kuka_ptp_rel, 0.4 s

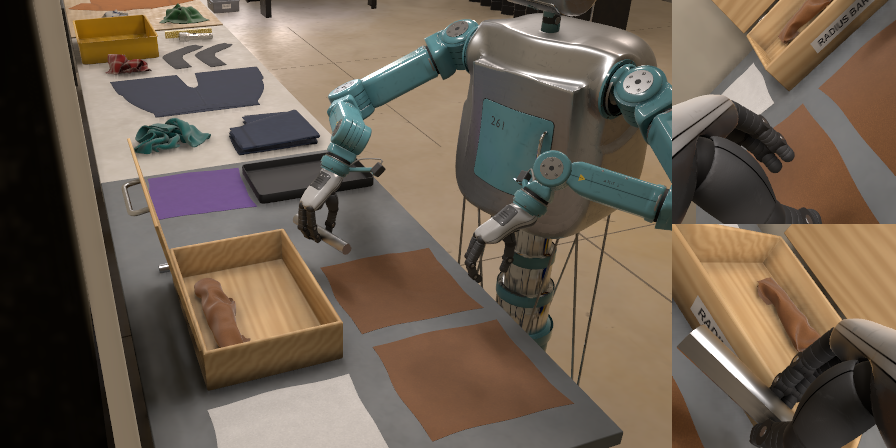R joints 63 32 -66 96 34 -76 55, 562 -138 970, 0 0 -100, 100 6 0, 17, tips 16 23 124, 21 55 126, 7 55 125. L joints 53 61 -63 136 38 -75 57, 403 201 992, 0 0 -100, -97 26 0, 47, tips 15 -15 125, 21 -78 125, 4 -78 125. Torso joints 372. Base. Camera 1343 949 1736, -53 -70 -48, -79 61 0

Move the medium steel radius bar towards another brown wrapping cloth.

R: PTP_REL {A1 2.06, A2 -2.91, A3 -0.45, A4 -6.58, A5 2.52, A6 4.10, A7 -5.98}
R: GRIP(1.9)
L: PTP_REL {A1 0.00, A2 0.07, A3 0.03, A4 0.11, A5 0.01, A6 -0.02, A7 0.04}
SET_base({forward -11.3, left 27.3, turn_left -3.89})
